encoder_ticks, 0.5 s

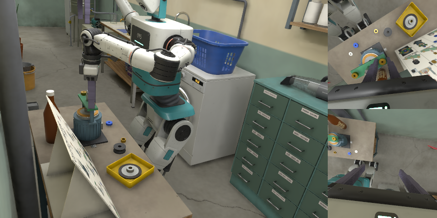R joints -17 131 54 101 136 -106 44, 340 -278 1205, 0 0 -100, 0 -100 0, 128. L joints 94 49 -85 109 95 -97 -140, 432 216 960, 0 0 -100, 34 94 0, 33. Torso joints 340. Base. Camera 699 1192 1432, -47 -77 -43, -87 48 11
1852,3537,2659,3199,3597,841,2547,128,3115,2609,1085,3287,3129,943,455,33,340,0,0,2048

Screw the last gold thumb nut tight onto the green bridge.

1851,3535,2658,3204,3595,844,2548,128,3117,2611,1077,3287,3129,950,1170,33,343,0,0,2048
